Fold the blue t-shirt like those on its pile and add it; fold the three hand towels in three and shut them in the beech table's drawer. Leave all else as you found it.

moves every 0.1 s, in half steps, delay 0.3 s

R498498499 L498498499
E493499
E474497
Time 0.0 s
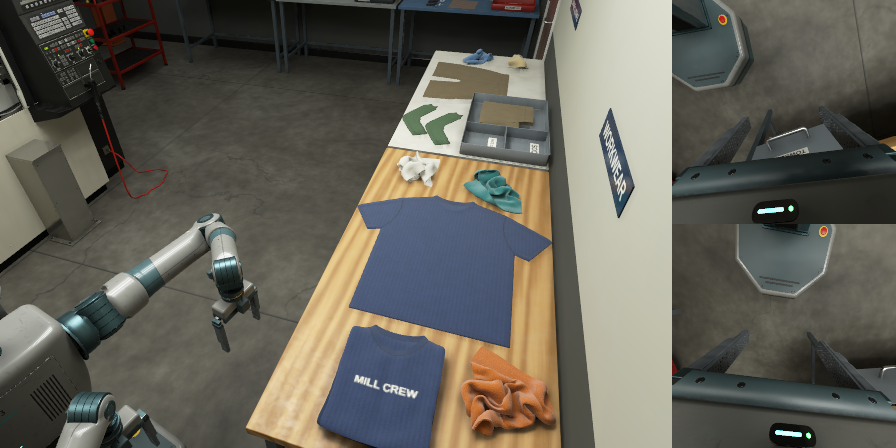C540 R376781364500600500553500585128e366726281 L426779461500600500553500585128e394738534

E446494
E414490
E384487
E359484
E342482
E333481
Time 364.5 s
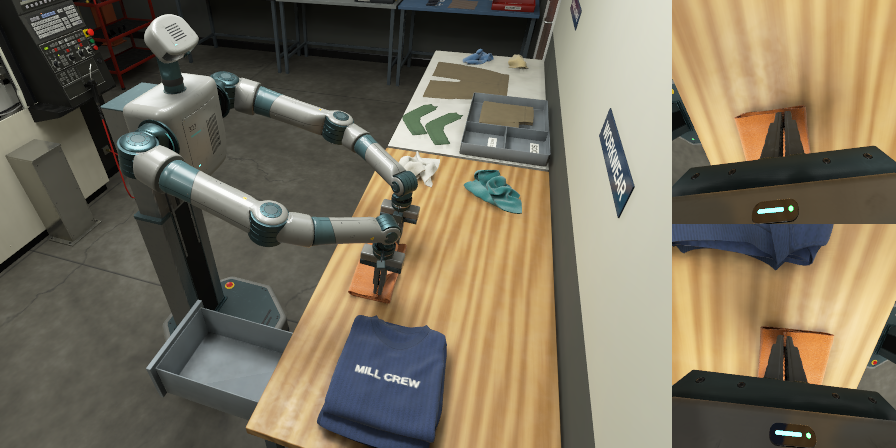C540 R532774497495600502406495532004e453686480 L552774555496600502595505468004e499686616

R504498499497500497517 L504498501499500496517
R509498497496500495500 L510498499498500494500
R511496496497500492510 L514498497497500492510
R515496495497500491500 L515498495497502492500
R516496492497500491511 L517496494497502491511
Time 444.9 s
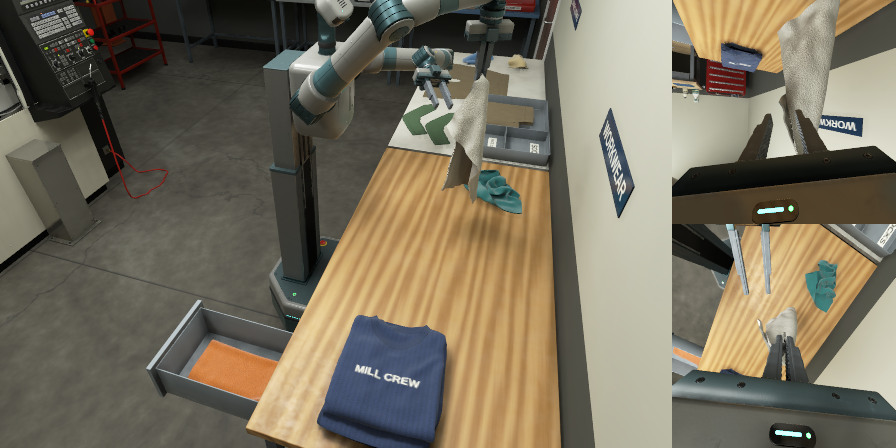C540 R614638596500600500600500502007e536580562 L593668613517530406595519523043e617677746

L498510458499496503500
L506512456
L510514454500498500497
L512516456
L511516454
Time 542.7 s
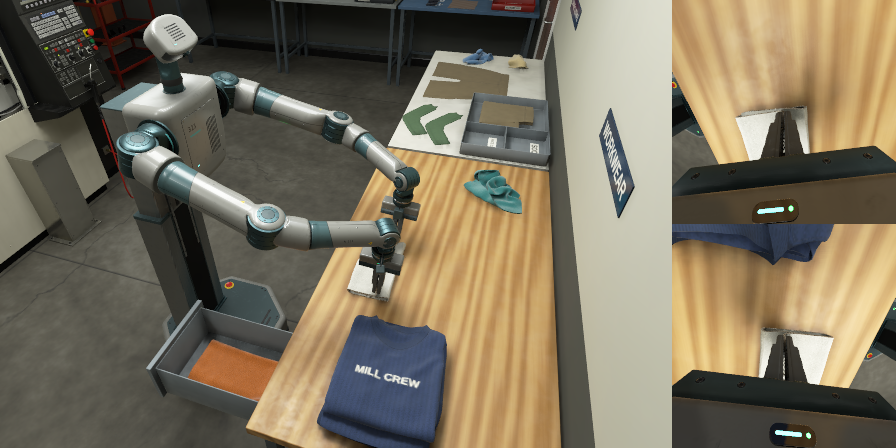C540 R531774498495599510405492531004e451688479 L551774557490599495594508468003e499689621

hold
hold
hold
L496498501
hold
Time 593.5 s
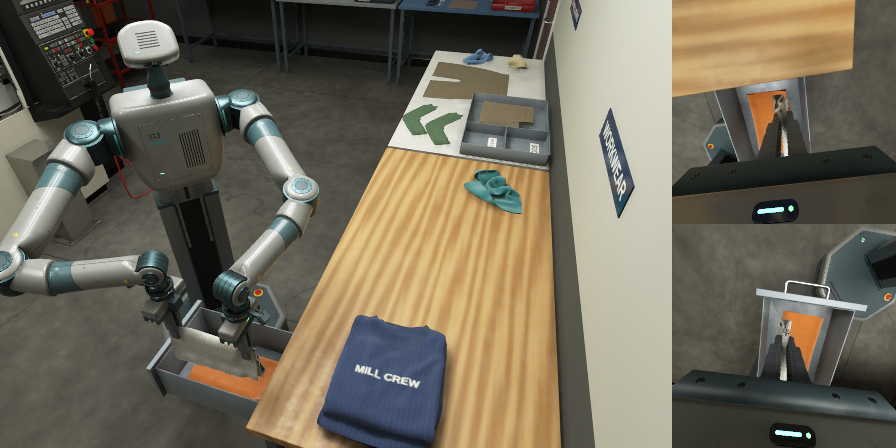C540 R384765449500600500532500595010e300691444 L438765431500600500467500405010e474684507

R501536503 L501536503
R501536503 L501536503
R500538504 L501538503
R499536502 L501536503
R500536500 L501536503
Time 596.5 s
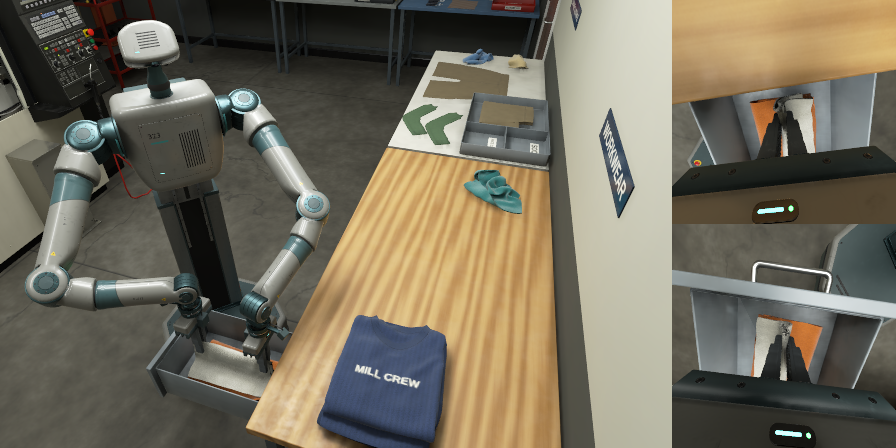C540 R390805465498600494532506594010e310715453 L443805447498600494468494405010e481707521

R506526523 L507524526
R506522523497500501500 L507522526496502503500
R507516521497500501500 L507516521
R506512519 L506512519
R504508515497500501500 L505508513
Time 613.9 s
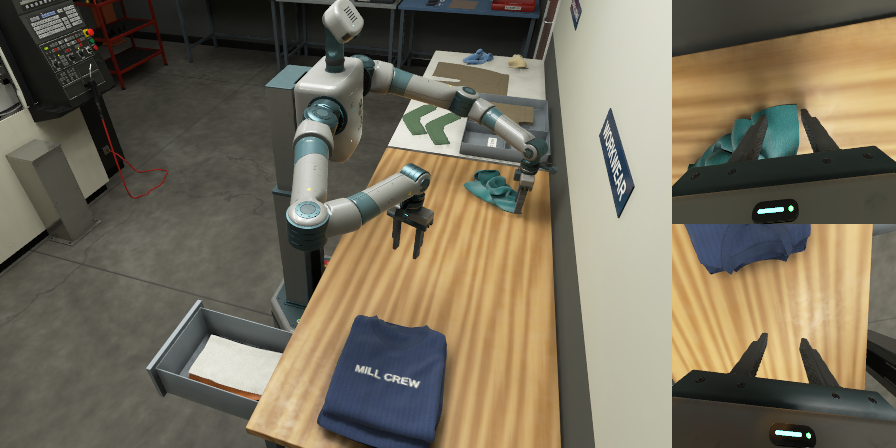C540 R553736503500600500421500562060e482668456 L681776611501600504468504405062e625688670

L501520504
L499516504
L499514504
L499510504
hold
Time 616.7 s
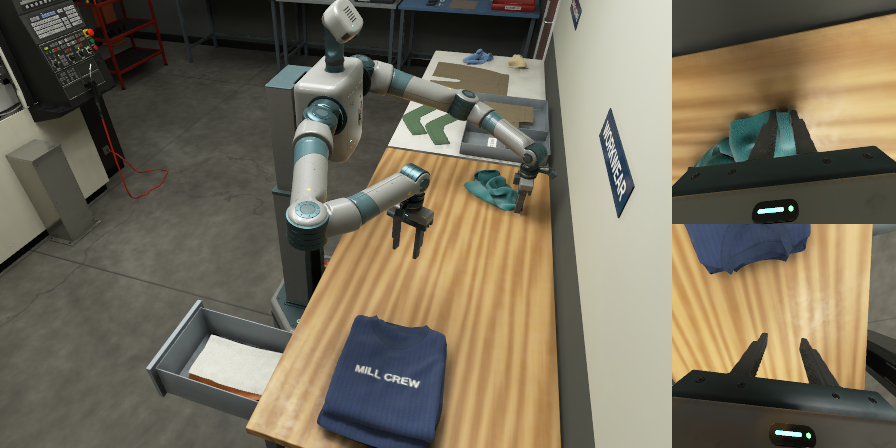C540 R553736503500600500421500562060e482668456 L682780611503600508468509406020e624690667

L496506501500500500493
hold
hold
hold
L496506501498500501493
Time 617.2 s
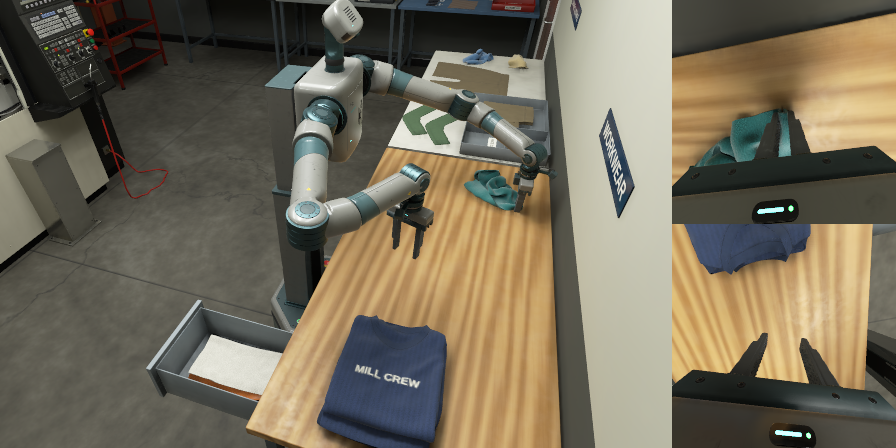C540 R553736503500600500421500562060e482668456 L682780611503600509468510406015e624690666

hold
L496506501498500501494
L496506501498500501494
L496506499498500501495
L496506499499500503495
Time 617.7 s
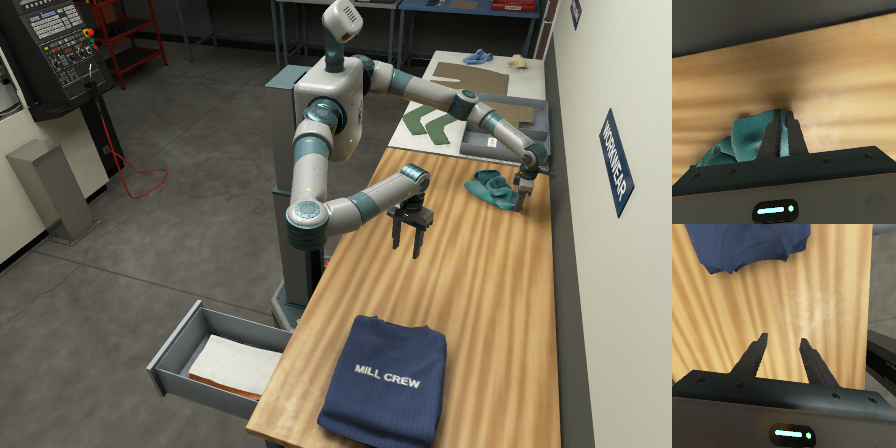C540 R553736503500600500421500562060e482668456 L682779611504600509468510406011e624690666

hold
hold
L496506501
hold
hold
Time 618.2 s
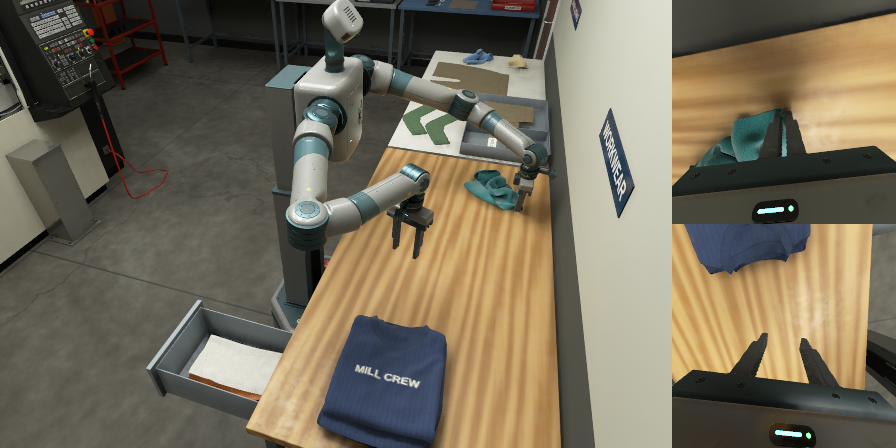C540 R553736503500600500421500562060e482668456 L682779611503600509468510406008e624690666

R501496502 L496502499
R505494503502500499500 L496496499
R509488503503500497500 L494486496496500501500
R514482504504502494500 L494472494
R516476503506502494500 L493454492496500499500
R520472504508502491500 L490442489494500500500
R522468503510502491500 L489434487
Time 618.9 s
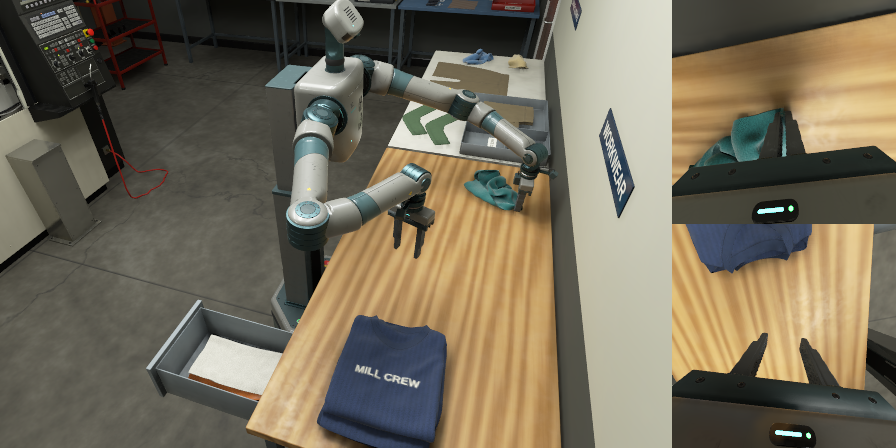C540 R554735503501600502421499562060e482668456 L682779611503600508468509406007e624690666

R527468504510502491497 L487432487494500502500
R527468504510504491500 L488430483494500502500
R527468504510502491500 L486430483494500502500
R525468505511504490500 L488428481493502498500
R525468505511502490500 L488426481494502494500e507464515
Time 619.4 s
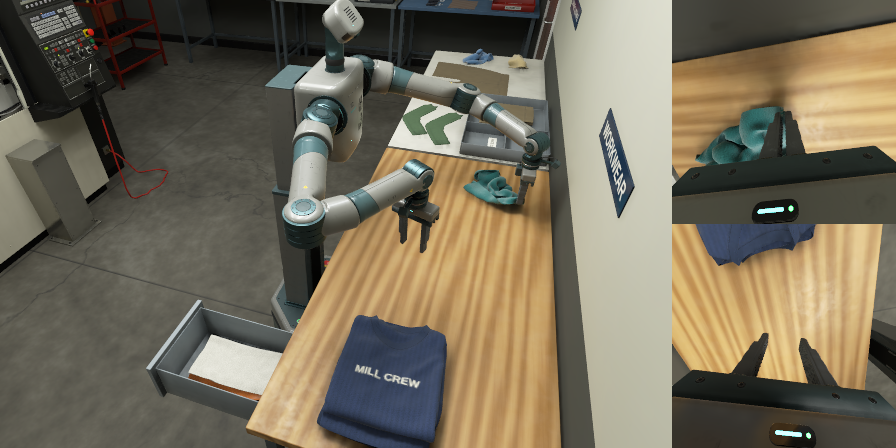C540 R559730504506599508422500563057e481666456 L680766608503600505468505405006e626685670

R525468505511502490500 L487426479493504490500e507460521
R525468507510502491500 L486424477492504488500
R525468507510504491500 L484422478491504486500
R525468507510504491497 L484422476493504485500
R525468507511502490500 L481422475493504485500
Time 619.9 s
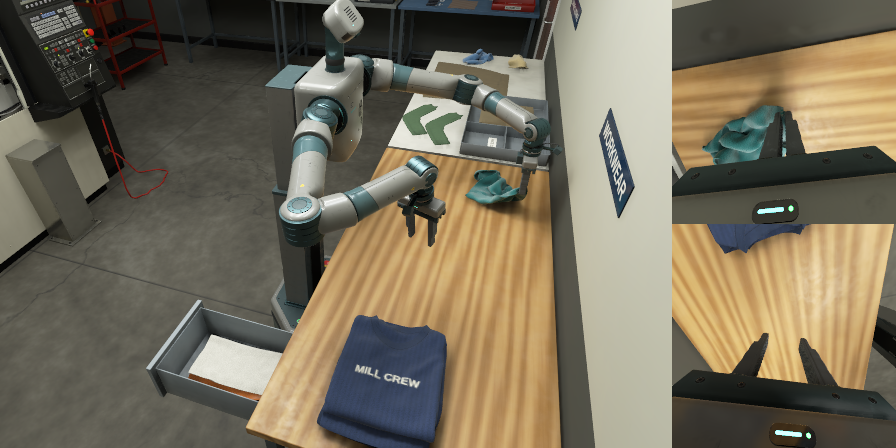C540 R564723504514598515423500564057e479664456 L678751603507600500467502406006e627677674

R525468507511502490500 L481420475493504485500
R523470507510502491500 L479420475491504486500
R524470509510502491500 L479420473491504486500
R523470507510502491500 L479420473491504486500
R523470507511504490500 L477420474493504485500
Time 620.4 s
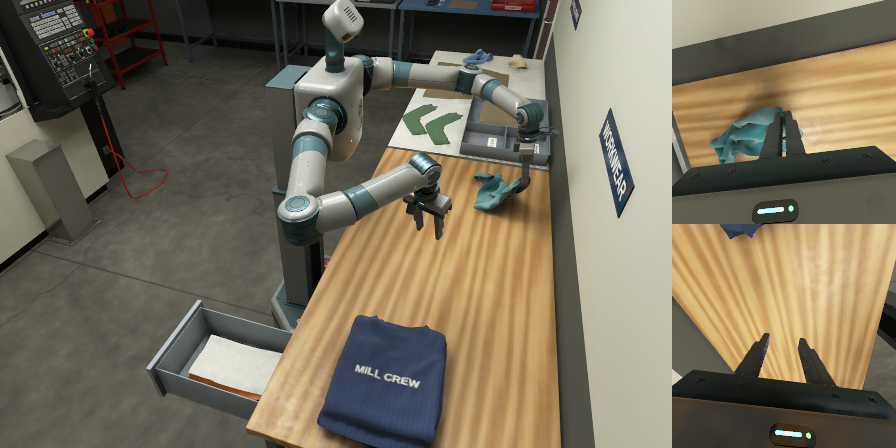C540 R570717505520595523425500566054e479664456 L675735597518598495464501407006e628670679

R523470507511504490500 L477420474493504485500
R521472508510504491500 L477420474493504485500e502462499
R522472510510502491500 L479420473491504484500e500458500
R522472510510502491500 L479422473491506484500
R522472510511502490500 L477424474490506482500
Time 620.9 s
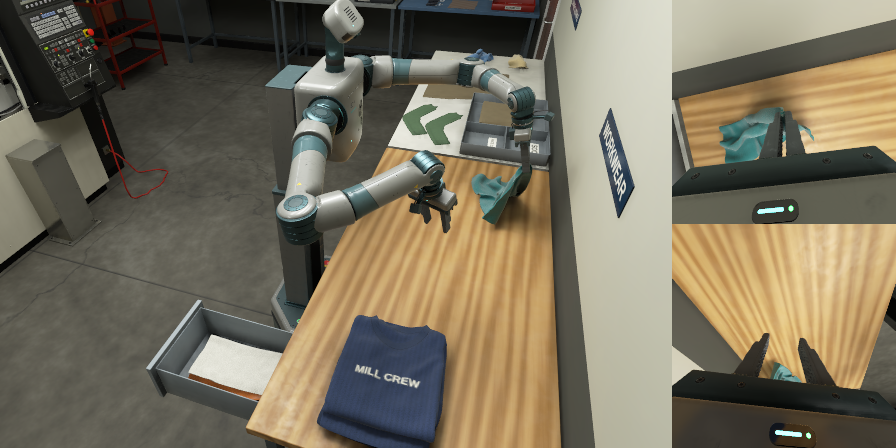C540 R575711506527592529426500568054e478663456 L670719591528595489461500408006e629663681

R522472510511502490497 L477424474490506482500
R520472510511504490500 L479422473489506480500
R520472510509504489500 L476420472489506480500
R520472510509504489500 L476420472489506480500
R522472510509502489500 L476420472488506481500
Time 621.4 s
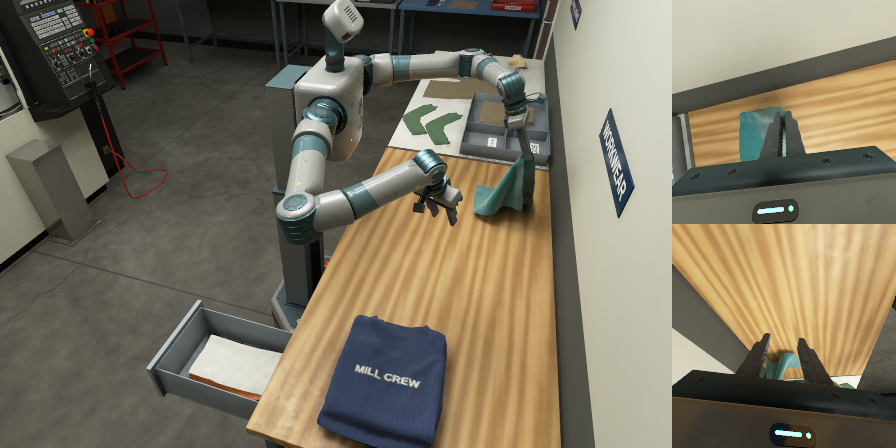C540 R580706507534587536427500569051e478662456 L666703585539590481458499409006e629654682

R520472510511502488500 L476422472488506481500
R520472510511502488500 L476422472489506480500
R520472510511504488500 L474422473489506478500
R520472510509504489500 L475422474489506478500
R521472512509504489500 L475424474489506478500
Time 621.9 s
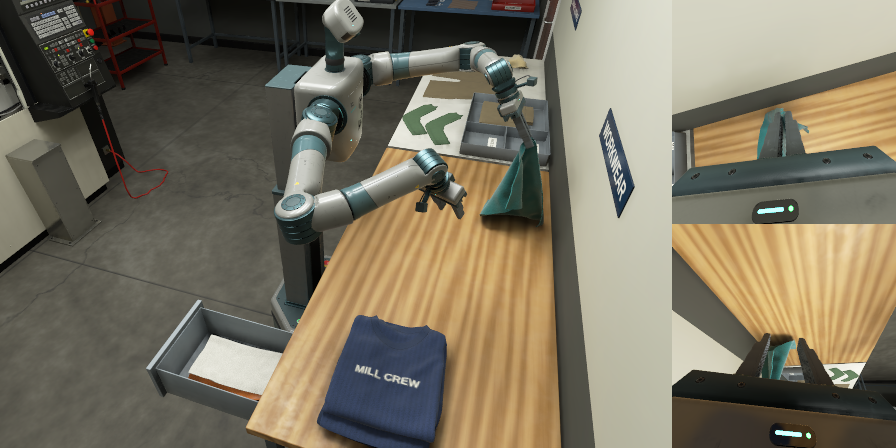C540 R585700509541581541429500570051e478662456 L661686579551582472454498411006e628648681

R521474512509504489500 L475428474489506480500
R521474512511504488500 L475430474489506480500
R521474512511504488497 L475432474489506480500
R519474513511504488500 L476434476487506479500
R519474515511502488500 L476434478487508479500
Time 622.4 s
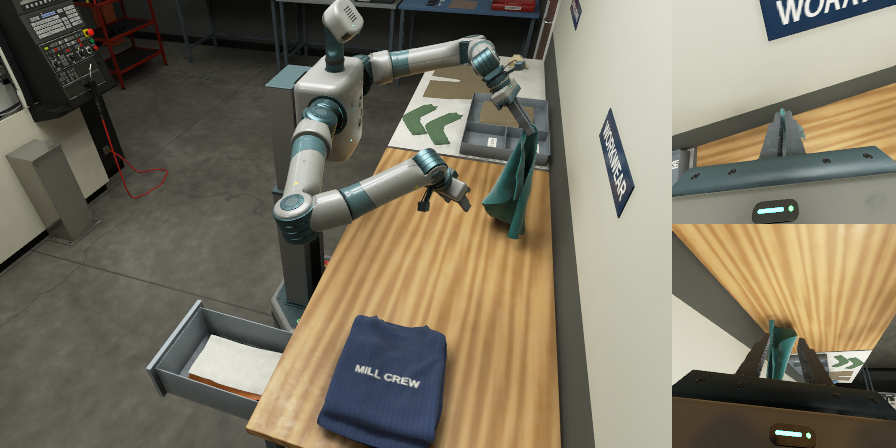C540 R589695511548575545431501572051e477662456 L656671572561571464450499414006e627641679

R518476515509502489500 L477438480487508479500
R519474515509502489500 L477440480488508481500
R519474515509504489500 L477442480486506482500
R519474513511504488500 L477442480486506482500
R517476513511504488500 L477444482486506482500
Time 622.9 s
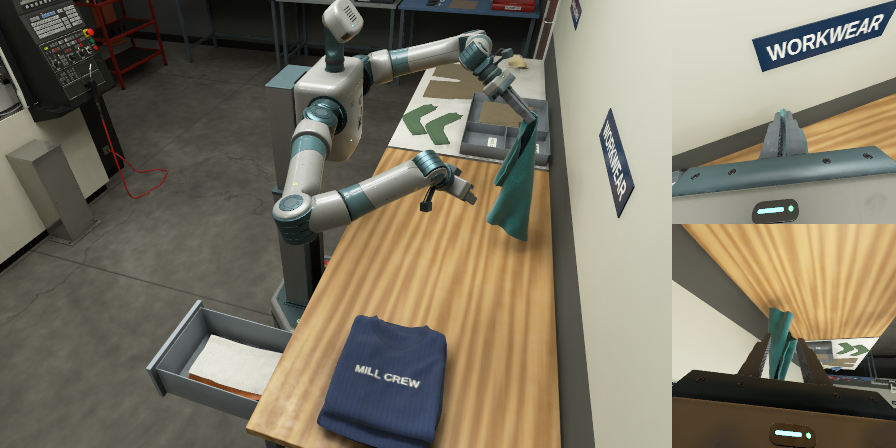C540 R594690513555567550433501574048e477663456 L652658567568558455445500416006e626636678

R517476513511504488500 L477446482488506481500
R518476515511502488500 L478448484486506482500
R518476515509502489500 L477450482485508480500
R518476515509502489500 L478452484485508480500
R516478516509504489497 L479454486488506481500
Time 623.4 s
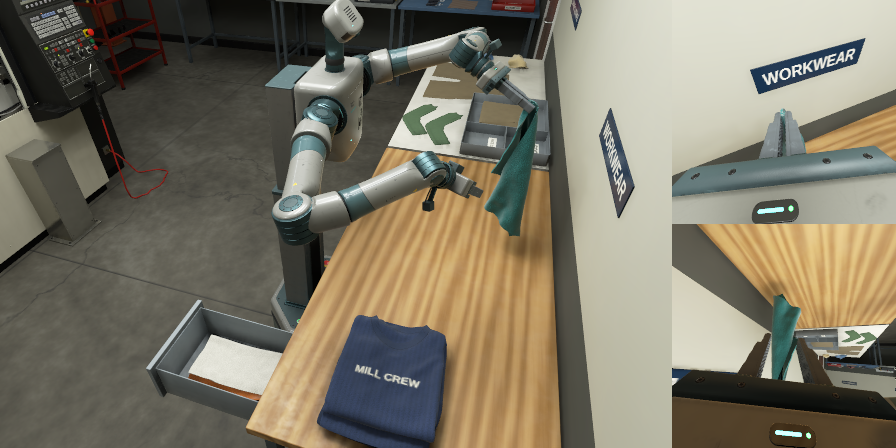C540 R598685515562557553435500576048e476663456 L647645562573542447441499419006e626633676

R513480515510504491500 L482460489488506483500
R510484511508502491500 L484466490489504487500
R507486508504502494500 L487476494493504490500
R505490509 L491484499496502493500
R502494506501500497500
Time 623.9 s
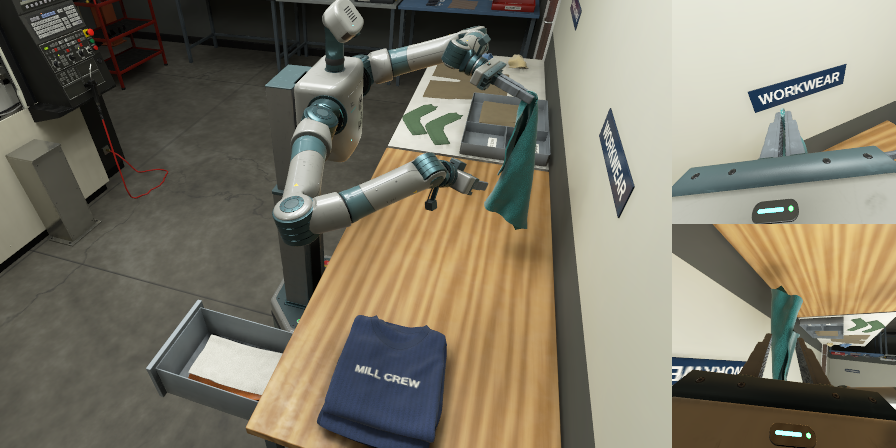C540 R602681518567550555436500577045e477664456 L643637558575528440438500422005e626632676

L497494503
hold
hold
hold
hold
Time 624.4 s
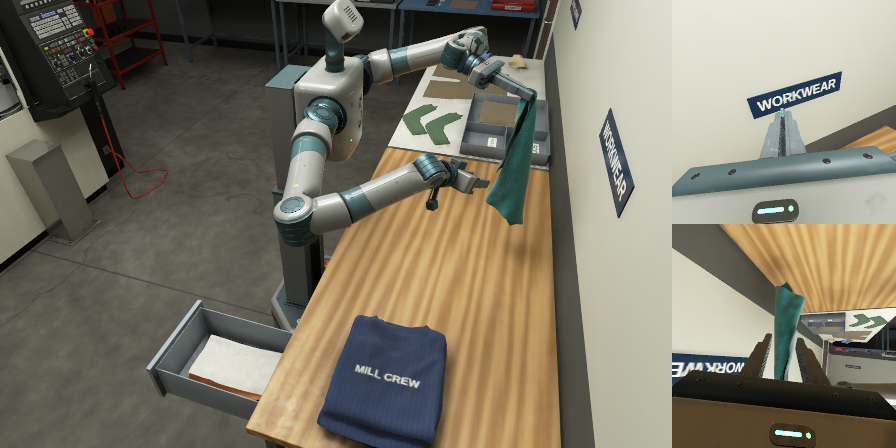C540 R603680518568547556436500577045e477664456 L642635558575524439437500422005e626633675

hold
hold
R500496506 L499498504
hold
hold
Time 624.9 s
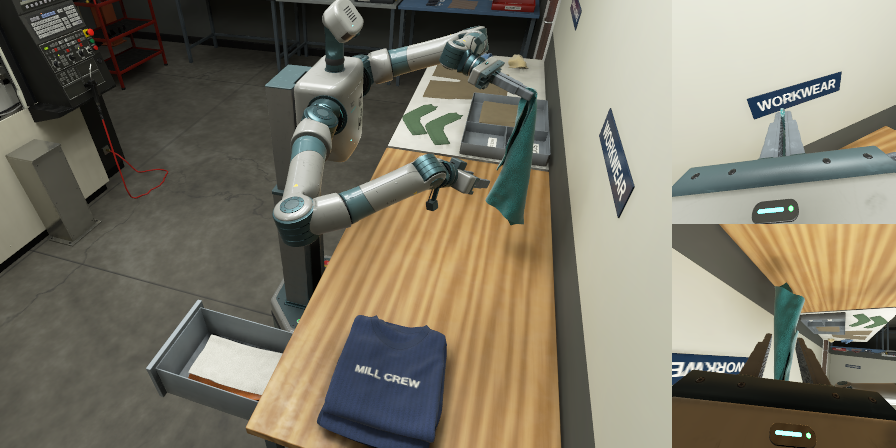C540 R603680518568547556436500577045e477664456 L642635557575524439437500422005e626632675

hold
L497498505
hold
hold
hold
